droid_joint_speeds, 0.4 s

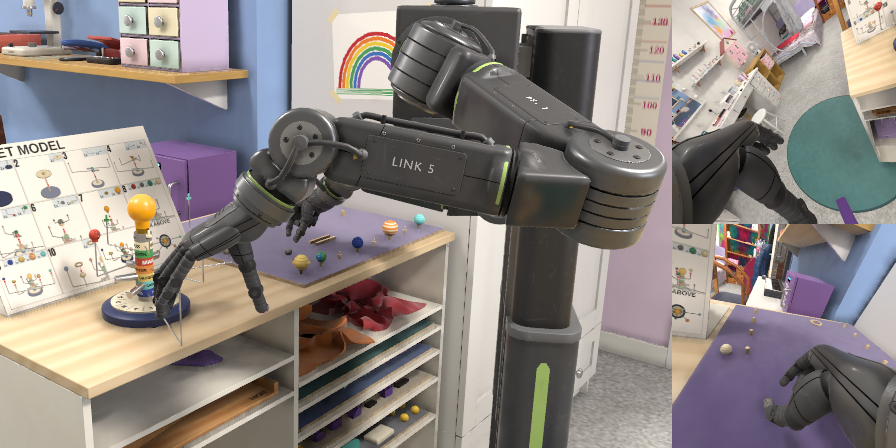R joints -31 11 16 129 1 -60 63, 357 -342 52, 37 24 -90, 56 -83 1, 16, tips 13 19 105, 12 60 105, 6 37 62, -8 34 55, -18 33 50. L joints 115 134 -113 134 66 -62 14, 286 471 217, 0 0 -100, -99 -17 0, 81, tips 13 10 103, 18 -89 104, 3 -90 105, -11 -90 102, -24 -88 86. Torso joints 809. Base. Camera 57 1223 525, 13 -95 -27, -99 -14 2

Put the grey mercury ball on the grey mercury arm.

[0.03, 0.06, -0.12, -0.19, -0.11, 0.15, 0.15, 0.80, 0.000, 0.005, 0.000, 0.000, -0.002, 0.000, 0.000, 0.000, 0.000, 0.000, 0.000, 0.000, 0.000, 0.000, 0.000, 0.00, 0.00, 0.00, 0.00, 0.00, 0.00, 0.00, 0.00, 0.000, 0.000, 0.000, 0.000, 0.000, 0.000, 0.000, 0.000, 0.000, 0.000, 0.000, 0.000, 0.000, 0.000, 0.000, -0.001, 0.000, 0.000, 0.000]
